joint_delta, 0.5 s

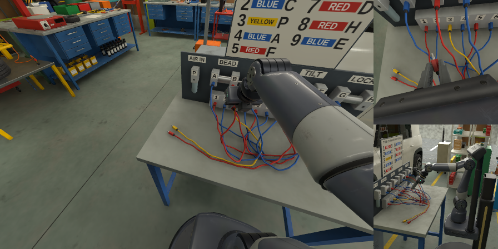R joints -18 -1 93 -1 53 1, 467 129 200, 55 16 -82, 29 -96 0, 16. Torso joints 325. Base. Camera 17 177 531, 66 20 -73, 29 -96 0

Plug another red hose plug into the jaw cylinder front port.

R666516473510512476484 B500500500
